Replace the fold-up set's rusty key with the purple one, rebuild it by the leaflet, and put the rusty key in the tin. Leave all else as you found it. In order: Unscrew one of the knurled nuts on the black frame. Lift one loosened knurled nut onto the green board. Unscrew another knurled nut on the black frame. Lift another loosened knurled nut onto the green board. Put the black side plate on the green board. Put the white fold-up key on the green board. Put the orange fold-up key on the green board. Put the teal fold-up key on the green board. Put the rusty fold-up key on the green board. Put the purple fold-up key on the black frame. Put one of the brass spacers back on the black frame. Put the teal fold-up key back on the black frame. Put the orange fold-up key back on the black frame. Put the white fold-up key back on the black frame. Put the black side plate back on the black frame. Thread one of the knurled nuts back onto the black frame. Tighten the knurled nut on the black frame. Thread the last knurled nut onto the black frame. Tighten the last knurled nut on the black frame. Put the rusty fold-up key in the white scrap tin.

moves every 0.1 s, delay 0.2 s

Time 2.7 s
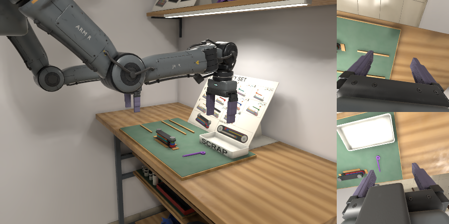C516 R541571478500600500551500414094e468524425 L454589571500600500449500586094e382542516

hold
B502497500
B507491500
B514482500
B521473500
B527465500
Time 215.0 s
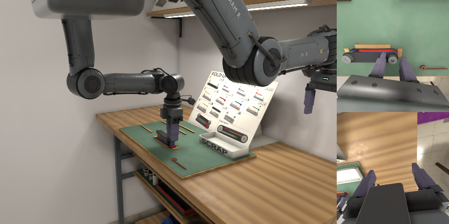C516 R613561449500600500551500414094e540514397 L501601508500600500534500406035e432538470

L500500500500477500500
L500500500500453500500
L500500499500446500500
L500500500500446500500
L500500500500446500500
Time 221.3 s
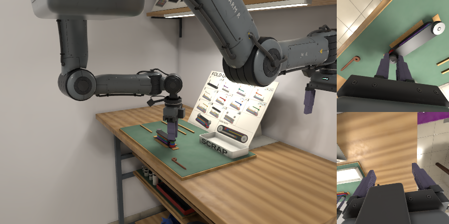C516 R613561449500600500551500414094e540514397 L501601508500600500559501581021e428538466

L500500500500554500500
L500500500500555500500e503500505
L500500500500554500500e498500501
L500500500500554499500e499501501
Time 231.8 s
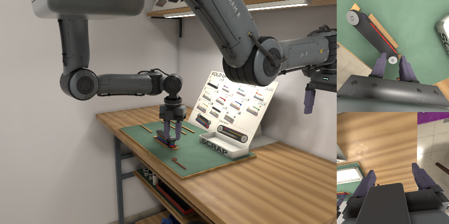C516 R613561449500600500551500414094e540514397 L501601508499600500599501486035e426538466

L500500500501446500500
L499500500501446500500
L500500500500446500500
L501500500500446500500
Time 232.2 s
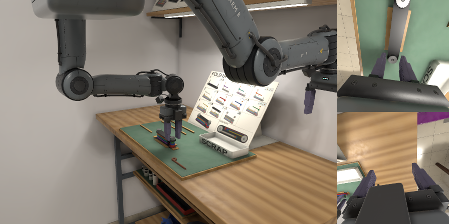C516 R613561449500600500551500414094e540514397 L501601508500600500577500564035e423538464

L500500500500446500500
L499500500500446500500
L500500500500446500500
L501500500500446500500
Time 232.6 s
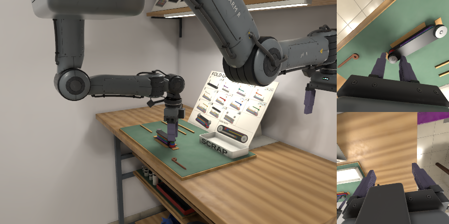C516 R613561449500600500551500414094e540514397 L501601508500600499493501600035e422538464

L500500500500446500500
L500500500500446501500
L500500500500446501500
L501500501501446500500
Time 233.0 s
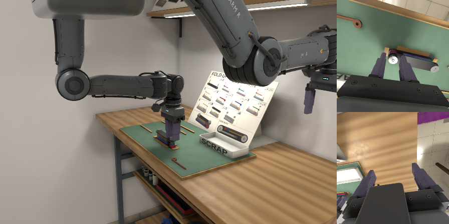C516 R613561449500600500551500414094e540514397 L501601507501600499428501570035e423538465

L500500500501447500500e510501507
L499500500500447500500
L501500500500446500500
L500500500500446501500
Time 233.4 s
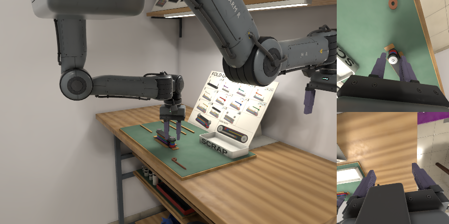C516 R613561449500600500551500414094e540514397 L501601508501600500400501494035e427538467

L500500500500446500500
L500500501500446500500e504500502
L500500499500446500500e498500502
L498500500500446500500e498500502
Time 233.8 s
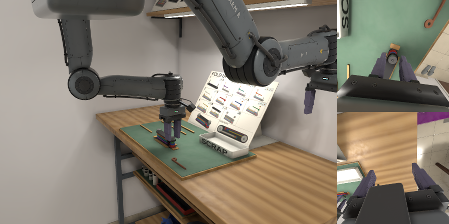C516 R613561449500600500551500414094e540514397 L502601508501600500438501422035e432538469

L500500500500446500500e500500501
L501500500500445500500e500500502
L500500501500445500500e499500501
L500500500500450500500e500500501
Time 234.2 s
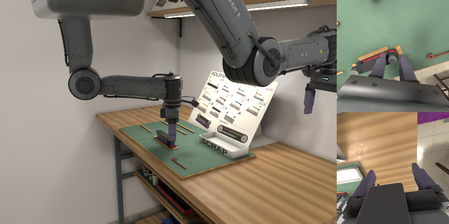C516 R613561449500600500551500414094e540514397 L501601507500600500516500401035e431538470

L500500500500469500500
L500500500500489500500
hold
L500500500500501500478
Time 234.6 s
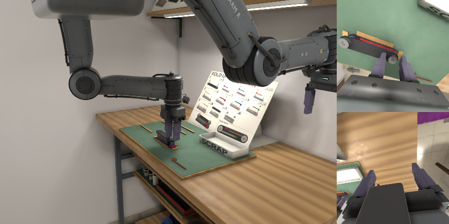C516 R613561449500600500551500414094e540514397 L502601508500600500568500427035e432538470

hold
L500500500500500500500
hold
hold
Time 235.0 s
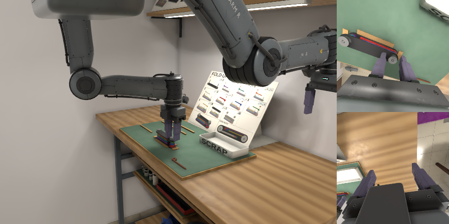C516 R613561449500600500551500414094e540514397 L502601508500600500568500427035e432538470

hold
hold
hold
L500500500500523500491
L500500500500547500500
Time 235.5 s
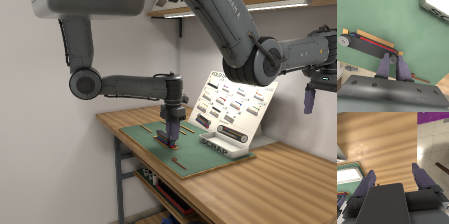C516 R613561449500600500551500414094e540514397 L501601508500600500568500427020e432538470

L500500500500554500500
L500500500500554500500
L500500500500555500500
L500500500500555500500
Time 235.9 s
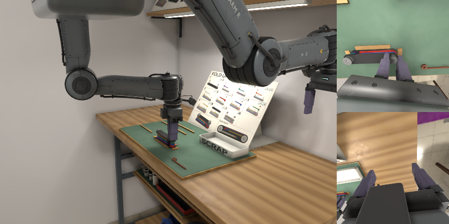C516 R613561449500600500551500414094e540514397 L501601508500600500499500400020e427538468

L500500500500555500500
L500500500500554500500
L500500500500554500500
L500500500500554500500
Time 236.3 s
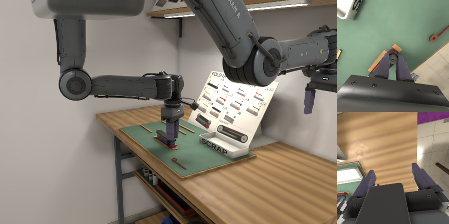C516 R613561449500600500551500414094e540514397 L501601508500600500432501427020e423538466

L500500500500554500500
L500500500500554500500
L500500500500554500500
L500500500500554500500
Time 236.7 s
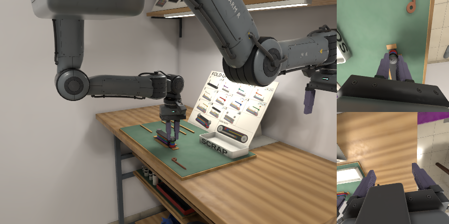C516 R613561449500600500551500414094e540514397 L501601508501600500401501512020e422538464

L500500500500554500500
L500500500500554500500
L500500500500554500500
L500500500500554500500
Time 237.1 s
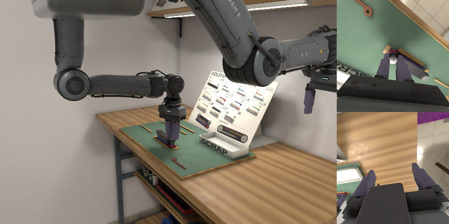C516 R613561449500600500551500414094e540514397 L501601508500600500434500575020e423538464

L500500500500554500500
L500500500500554500500
L500500500500554500500e510501507
L500500500500554500500
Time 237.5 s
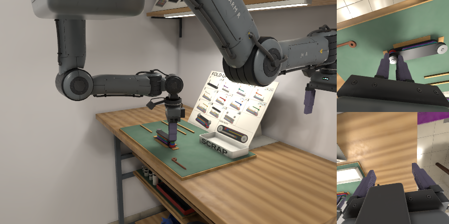C516 R613561449500600500551500414094e540514397 L501601508500600500511500599020e425538465

L500500500500554500500
L500500500500555500500
L500500500500555500500
L500500500500554500500e503500505
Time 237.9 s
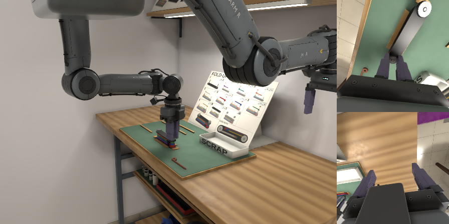C516 R613561449500600500551500414094e540514397 L501601508500600500587500549020e430539468

L500500500500554500500e499500502
L500500500500554500500e499500501
L500500500500555500500e499500500
L500500500500555500500e499500501
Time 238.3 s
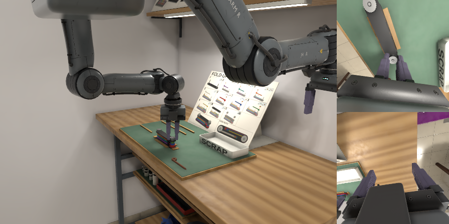C516 R613561449500600500551500414094e540514397 L501601508499600500595501469020e431538470

L500500500500555500500e500500501
L500500500500552500500e500500500
L500500500500533500500
hold
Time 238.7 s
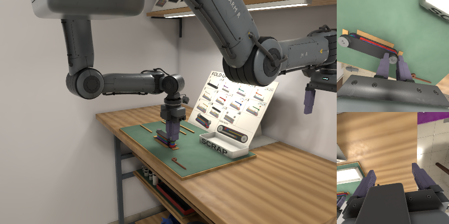C516 R613561449500600500551500414094e540514397 L501601508500600501543501410021e431539470

hold
L500500500500501500514
hold
hold
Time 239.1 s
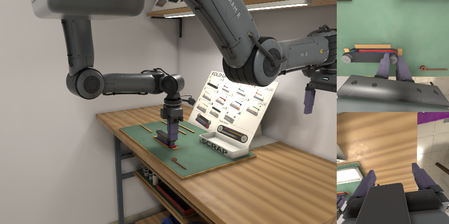C516 R613561449500600500551500414094e540514397 L501601508500600501534501406020e431539470

hold
hold
hold
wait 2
L501489498500497500500e506500482
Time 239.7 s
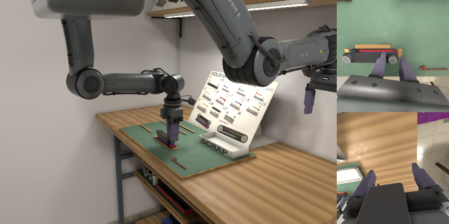C516 R613561449500600500551500414094e540514397 L501601508500600501534501406035e431539470

L501480495500492500496e510499468
L501485485499476500500e499498474
L500494478500460500500e484499487
L499500475501454500500
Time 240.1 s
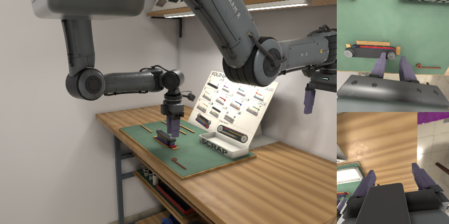C516 R614561449500600500551500414094e540514397 L502596505500600500550500414035e433538461

L500503474500454500500
L502504473500454500500
L502505473500453500500
L501507474500453500500
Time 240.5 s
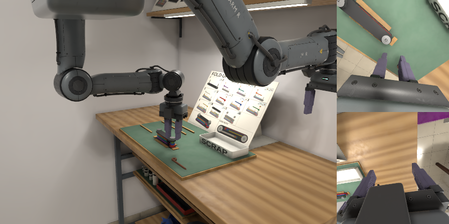C516 R613561449500600500551500414094e540514397 L502597492499600500597501476031e423538460

L501508474500454500500
L501511477500457499500
L501514481500464499500
L500511489500479500500
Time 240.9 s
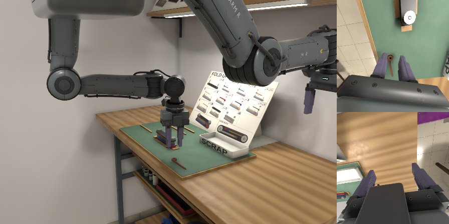C516 R613561449500600500551500414094e540514397 L503601481500600500591500542031e416537464

L500506496
hold
hold
hold
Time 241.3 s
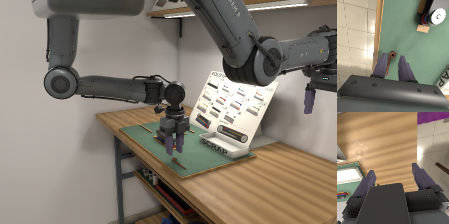C516 R613561449500600500551500414094e540514397 L503603479500600500585500553031e415537466

L501506500
L500512500
L500512500
L500510500
L500508500
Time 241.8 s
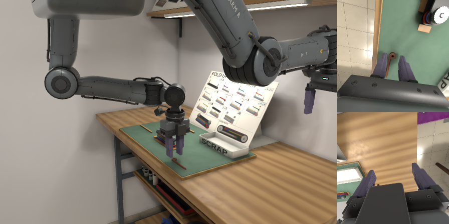C516 R613561449500600500551500414094e540514397 L503607479500600500585500552031e415537468

L500506500
hold
hold
L500500500500500500484
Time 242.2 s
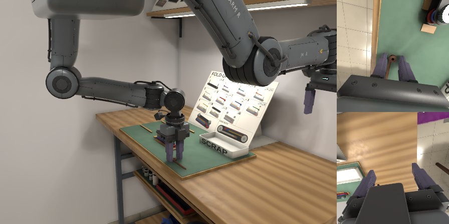C516 R613561449500600500551500414094e540514397 L503610479500600500585500552031e415537469

hold
hold
hold
hold
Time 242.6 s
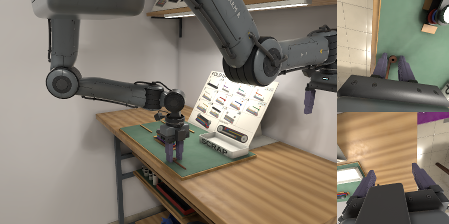C516 R613561449500600500551500414094e540514397 L503610479500600500585500552018e415537469

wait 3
L504491504
L510483509
L522484518
L531488526
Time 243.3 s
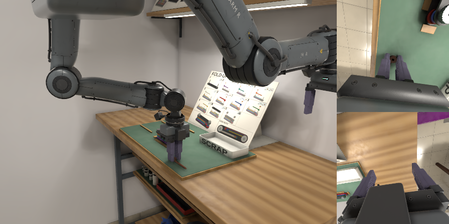C516 R613561449500600500551500414094e540514397 L505606481500600500585500552018e417538468

L537491532500501500500
L539493533
L539493533
L539493534
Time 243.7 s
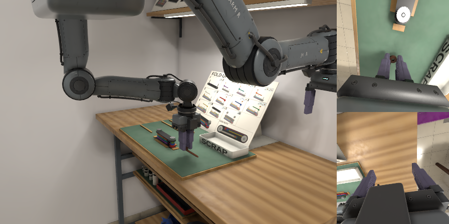C516 R613561449500600500551500414094e540514397 L520602494499600500586501552018e434538470

L539494534500501500500
L538495533
L533496528
L525497522
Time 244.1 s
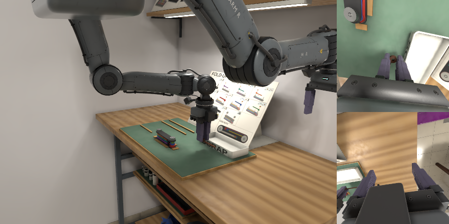C516 R613561449500600500551500414094e540514397 L535600507499600499586501551018e454534480

L515498514
L506499506
L501500501
L500500500
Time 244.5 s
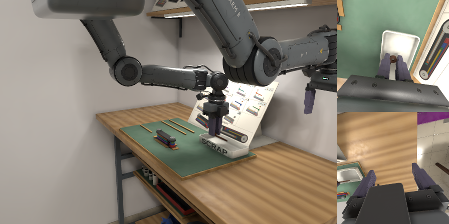C516 R614561449500600500551500414094e540514397 L545599515499600500586501551018e462530485

hold
hold
L503506501
L506512502
L505514502
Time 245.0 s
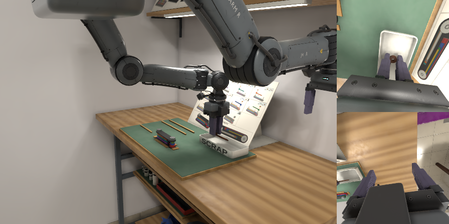C516 R613561449500600500551500414094e540514397 L545600515499600500586501551018e463530486

L501515501
L499513500
L500510500
L501508500
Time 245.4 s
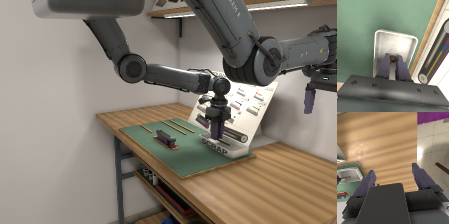C516 R613561449500600500551500414094e540514397 L546606516499600500586501551018e465528488

L501506500
hold
L500501500
hold
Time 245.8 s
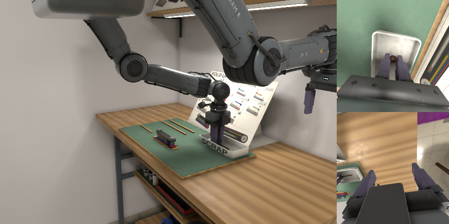C516 R613561449500600500551500414094e540514397 L547609516499600500586501551018e466527489

hold
L500500500500500500512
hold
hold
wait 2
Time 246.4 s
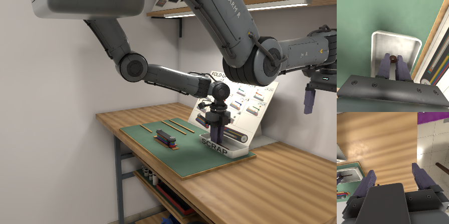C516 R613561449500600500551500414094e540514397 L547609516499600500586501551030e466527489

hold
L500489500
L499477499
L495469498
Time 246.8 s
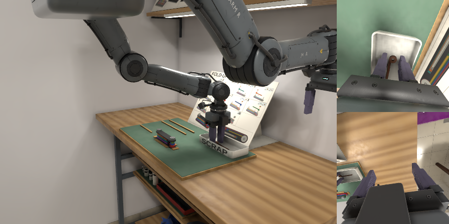C516 R613561449500600500551500414094e540514397 L547607516499600500586501551030e465528488

L490465496500500500530
L480465493
L472466490
L468468489
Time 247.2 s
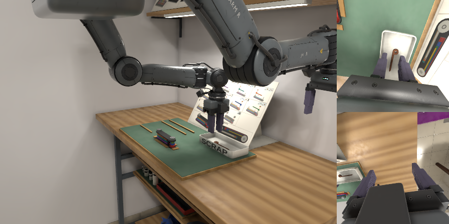C516 R614561449500600500551500414094e540514397 L542592514500600500586500551030e459532482

L468470489
L472474490e481507478
L478480492
L486488495
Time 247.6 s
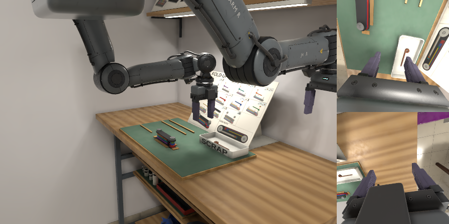C516 R613561449500600500551500414094e540514397 L529579510500600500586500551060e449536470

L494495498
hold
L500499500
hold
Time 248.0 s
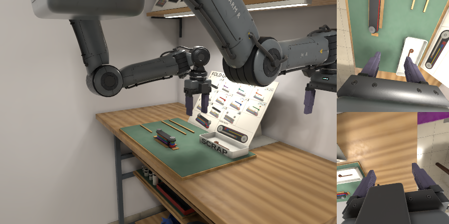C516 R613561449500600500551500414094e540514397 L525575508500600500586500551060e447537468

L500500500
hold
hold
hold
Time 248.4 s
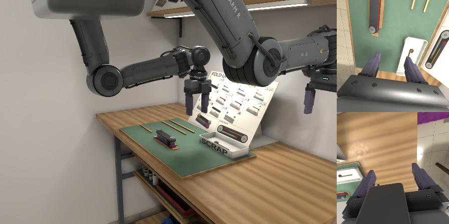C516 R613561449500600500551500414094e540514397 L525575508500600500586500551060e447537468

hold
hold
hold
hold
